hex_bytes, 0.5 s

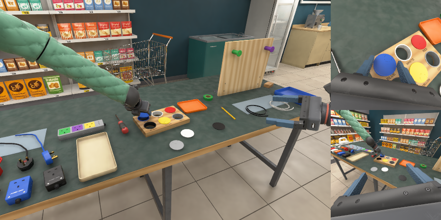R 365 304 534, -80 20 57, 52 -27 81, 110. L -118 492 828, 17 75 63, 97 -1 -25, 64. Camera 551, 0 50 87, 100 0 0

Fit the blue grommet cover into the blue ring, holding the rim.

8008008018008008000007907F584182A80D8017E1
